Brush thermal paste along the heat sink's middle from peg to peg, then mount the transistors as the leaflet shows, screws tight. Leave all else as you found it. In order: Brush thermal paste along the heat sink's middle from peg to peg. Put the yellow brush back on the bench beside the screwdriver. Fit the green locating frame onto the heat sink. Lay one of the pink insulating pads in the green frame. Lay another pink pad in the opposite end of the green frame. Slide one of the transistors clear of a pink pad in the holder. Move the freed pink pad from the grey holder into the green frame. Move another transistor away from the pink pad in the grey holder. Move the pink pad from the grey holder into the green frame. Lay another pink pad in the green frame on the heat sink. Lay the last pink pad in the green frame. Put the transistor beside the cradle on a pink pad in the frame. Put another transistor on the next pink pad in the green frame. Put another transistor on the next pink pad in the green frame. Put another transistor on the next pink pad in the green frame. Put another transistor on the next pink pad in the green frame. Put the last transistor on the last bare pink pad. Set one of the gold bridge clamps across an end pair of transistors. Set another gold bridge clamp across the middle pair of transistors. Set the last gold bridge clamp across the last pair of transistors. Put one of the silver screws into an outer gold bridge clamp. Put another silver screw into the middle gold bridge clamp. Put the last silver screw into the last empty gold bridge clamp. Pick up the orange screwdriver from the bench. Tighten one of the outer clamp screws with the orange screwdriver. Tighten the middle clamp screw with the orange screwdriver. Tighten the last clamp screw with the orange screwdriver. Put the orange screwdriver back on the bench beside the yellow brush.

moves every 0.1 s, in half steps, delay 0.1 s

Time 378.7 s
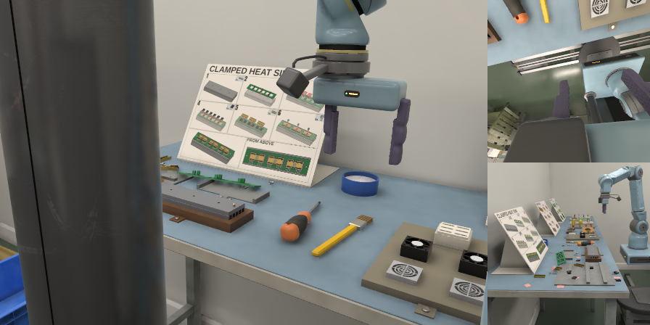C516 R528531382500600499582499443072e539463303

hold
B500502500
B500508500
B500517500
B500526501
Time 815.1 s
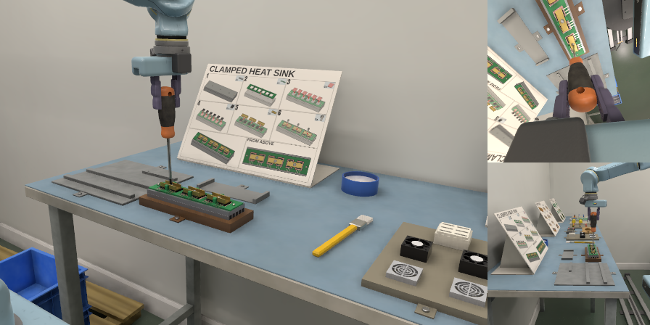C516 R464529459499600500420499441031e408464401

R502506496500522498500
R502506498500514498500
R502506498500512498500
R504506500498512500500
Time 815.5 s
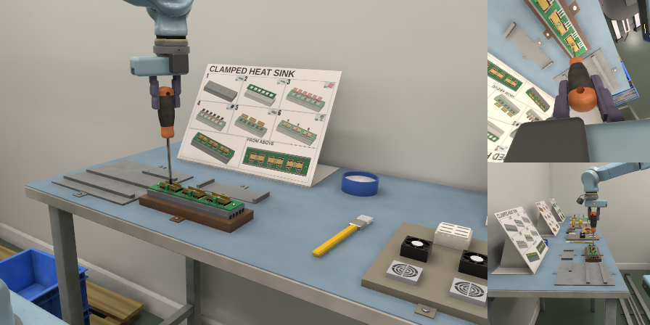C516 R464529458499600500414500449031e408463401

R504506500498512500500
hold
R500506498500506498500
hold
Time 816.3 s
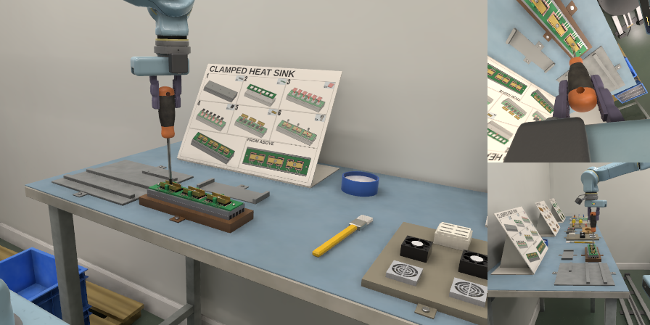C516 R464529458499600500408499460031e408464401

R502506496500526498500
R500506500498518498500
hold
R504506498500506500500
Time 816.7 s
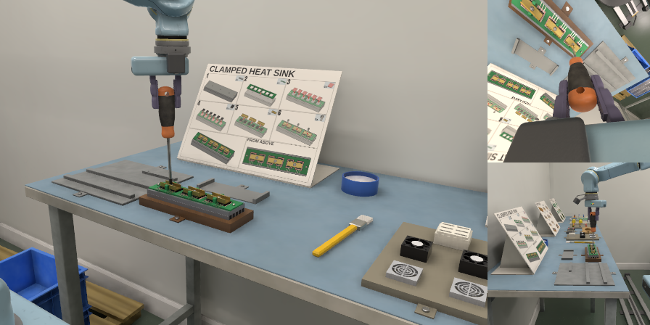C516 R464529458500600500405500470031e407463401

hold
R502506498
R500506500498502498500
R500504502498492498500
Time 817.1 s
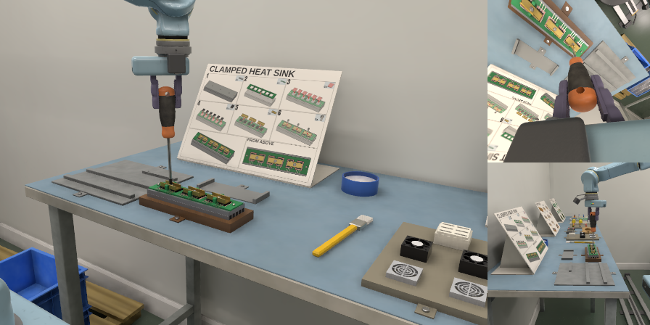C516 R465529458499600500404499470031e408463401

R498500502498482498500
R502490500500486500500
R502476498500494500500
R504460498498496500500
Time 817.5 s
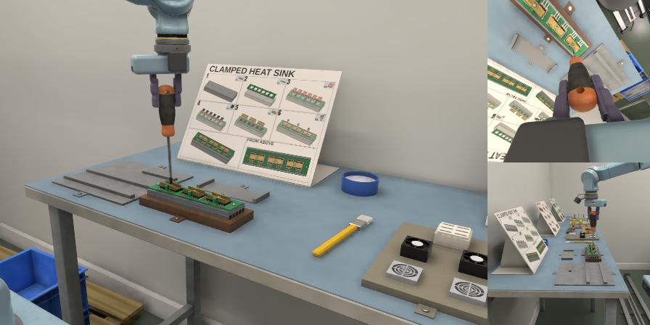C516 R465527458499600500407499462031e407463401

R506452496498492498500
R520462490494478496500
R536480485488462494500
R554494477484444488500
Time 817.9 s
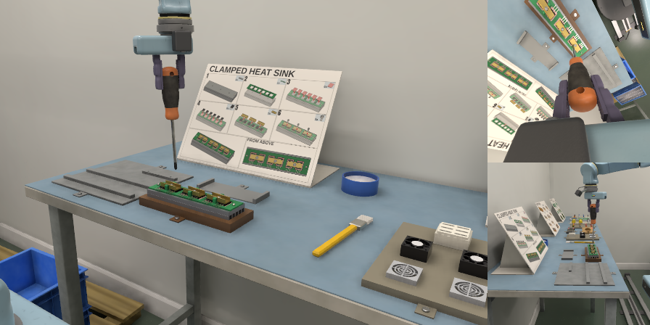C516 R469519456502600495415500447031e409464402

R569498469482430484500
R577498467482420480500
R583500469484418476500
R581498469488416472500
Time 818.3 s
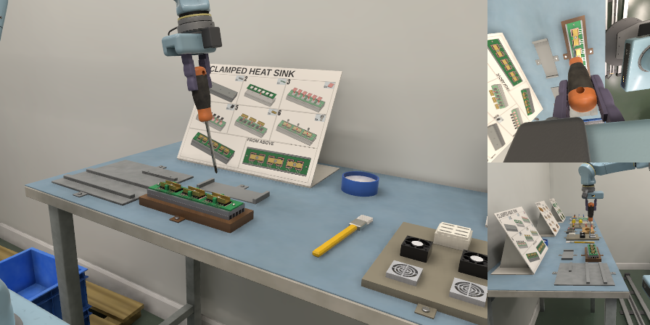C516 R485519449521597490458500409031e411464402

R580496471492418472500
R576498471498420472500
R576496473502422474500
R564494479504432476500
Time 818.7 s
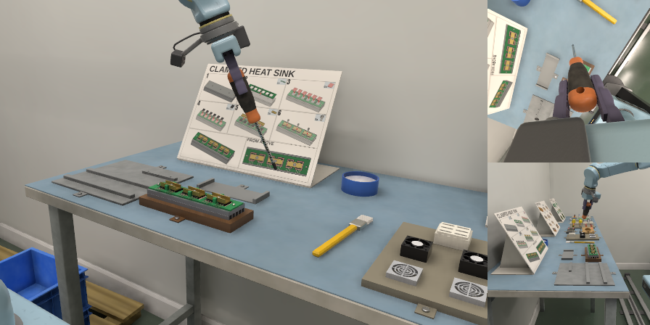C516 R502519443541591507518500402031e411463396

R554496485506442480500
R546496487506448482500
R542500487508452484500
R542506489510452486500
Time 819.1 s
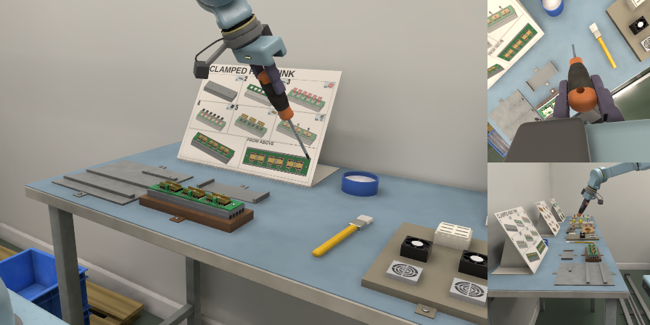C516 R513518440545585529556499417031e415464393

R540506489510454488500e538508483
R538512489512456488500
R540526489512456490500
R538546489512456490500
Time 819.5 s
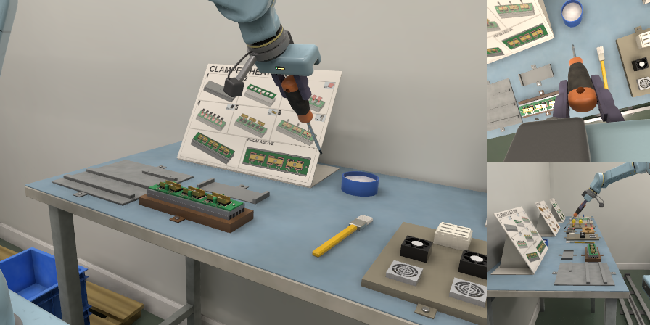C516 R521522437537578550580499441031e424466390

R526560492510470494500
R510566494506486496500
R504568500502494498500
R504570498
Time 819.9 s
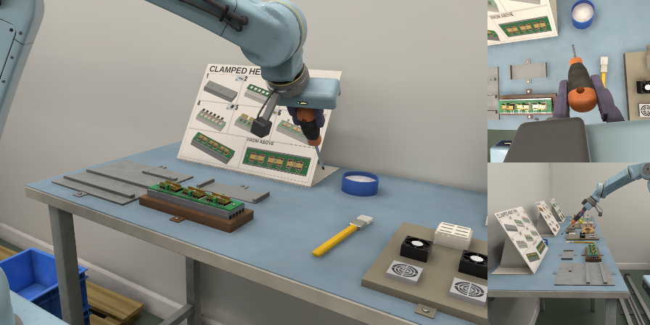C516 R525536436532574559589499454031e434469388

R500564500
R498556500
R500540498
R500526500
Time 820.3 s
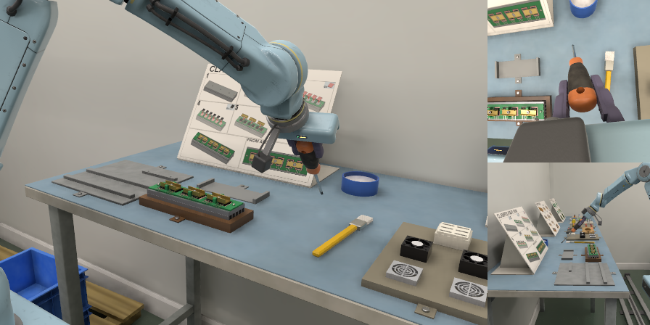C516 R525548435531574559589499454031e439472387

R500514502
R498514498
R492520488494500502500
R488528476490500506500
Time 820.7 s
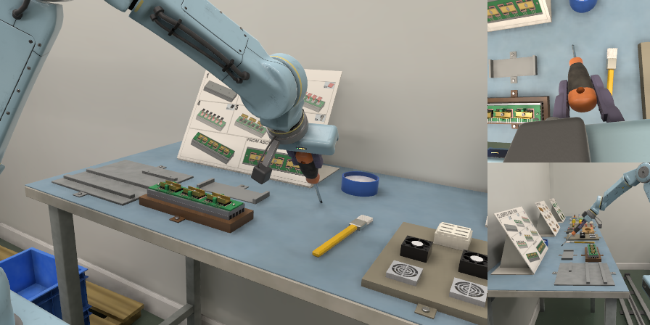C516 R524552435531575558589499454031e439472387

R487536470486502510500
R487542470482502510500
R488542474482500508500
R492544478482500510500
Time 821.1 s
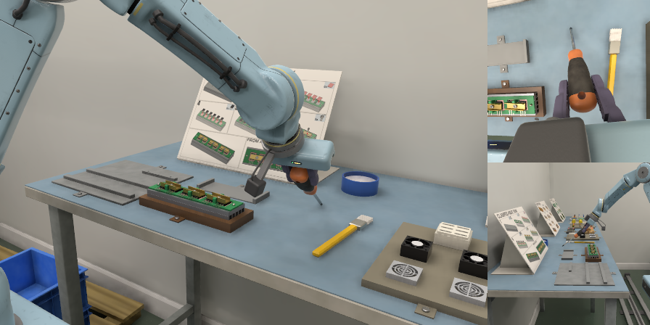C516 R521559429527581551589500454031e440473387

R490546482482500510506
R490548484480502510492
R492548486482502508500
R494546488484500508500
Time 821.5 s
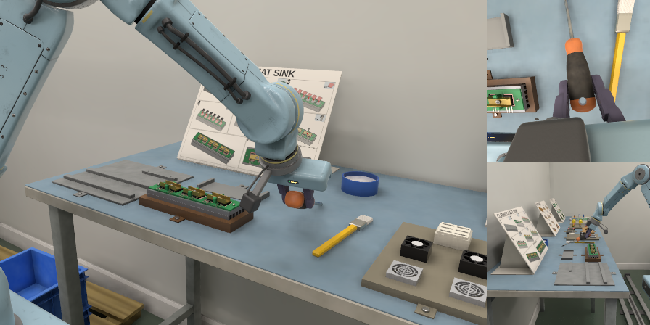C516 R519569425523588541588499453032e443474390

R494548488484500510500
R494544492484500508500
R496538494486500506500
R498528496490500506500
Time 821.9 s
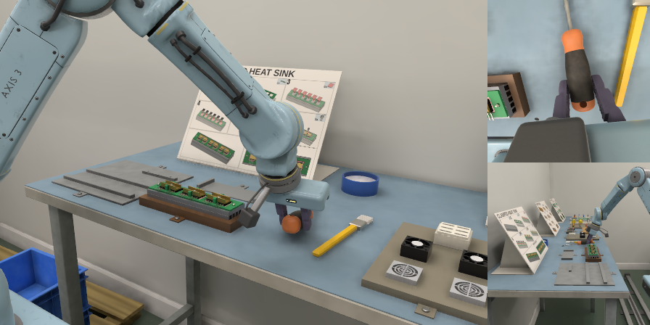C516 R518578423518593533588499453032e447477394

R500516498
hold
hold
hold
R500500500500500500500
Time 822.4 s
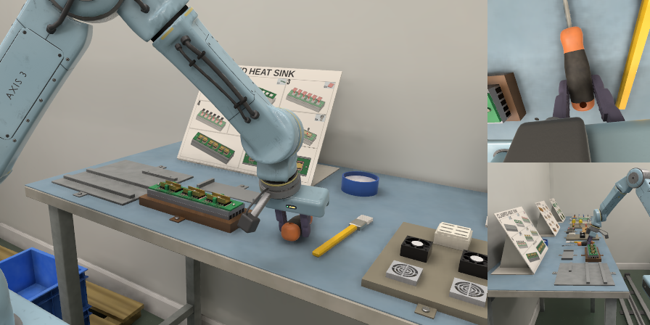C516 R518579423518593531588499453031e448478395

hold
hold
hold
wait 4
R500500500500500500511
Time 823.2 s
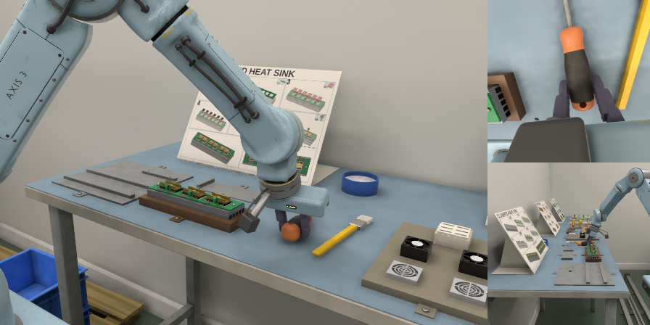C516 R518579423518593531588499453031e448478395

hold
hold
hold
hold
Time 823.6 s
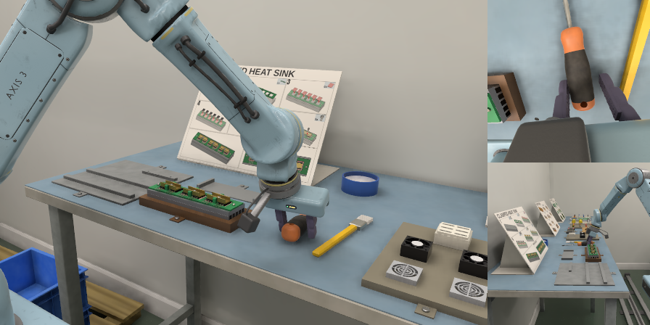C516 R518579423518593531588499453042e448478395

hold
R496498500498500502500
R494490498498500502530
R492470492498500502500
R488452484496500502500
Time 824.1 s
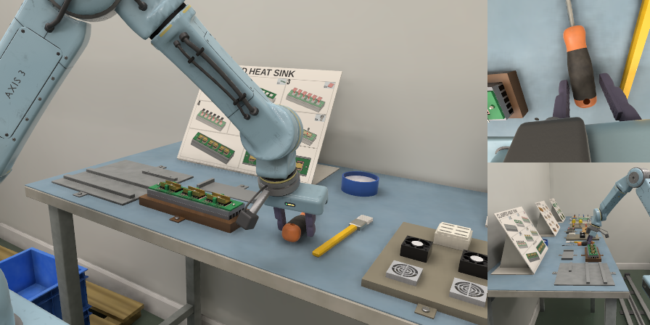C516 R517576422516594530588500453051e446476395

R486444484492500504500
R484442486486500508500
R480436486478500512500
R476428486472500514500
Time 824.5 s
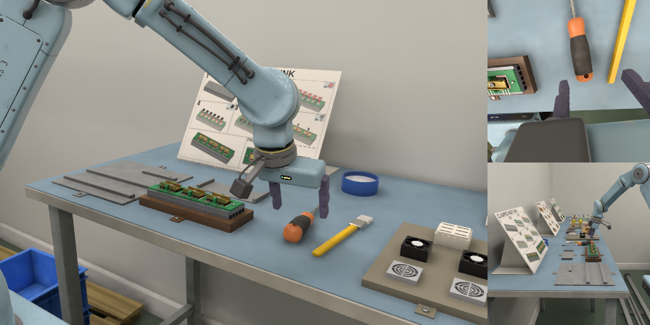C516 R513563418511597520588500453072e437472396

R476430486472500516500
R478438486474500514500
R486456490482500510500
R490472494488500506500
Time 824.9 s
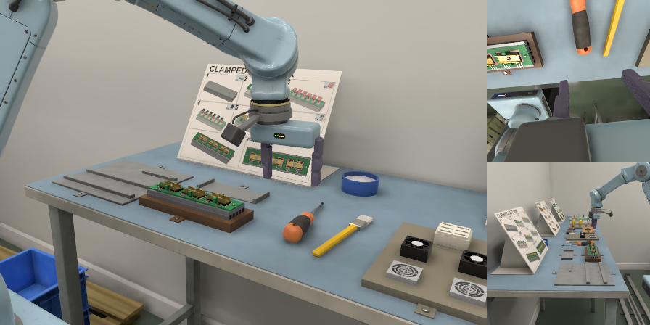C516 R509550416502600503588499453072e432470399

R496488496
hold
hold
R500502500500500502500
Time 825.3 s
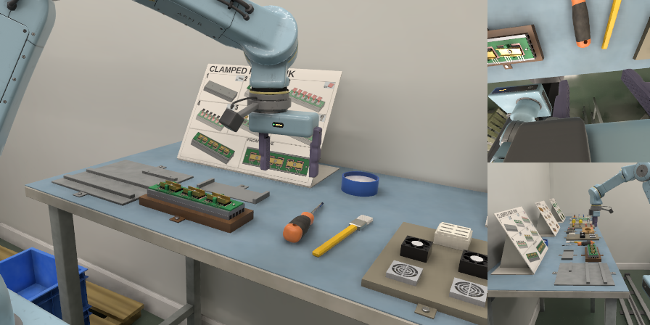C516 R509548415501600500588499453072e432470399

hold
hold
hold
hold
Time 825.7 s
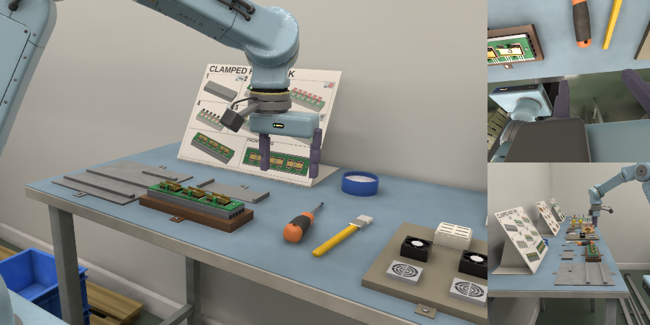C516 R509548415500600500588500453072e432470399

hold
hold
hold
hold
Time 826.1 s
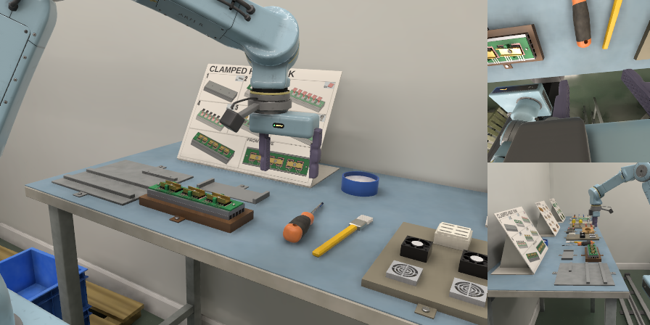C516 R509548415500600500588500453072e432470399

hold
hold
hold
hold
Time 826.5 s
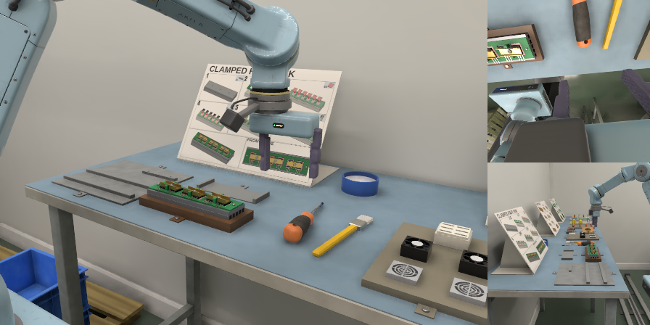C516 R509548415500600500588500453072e432470399

done
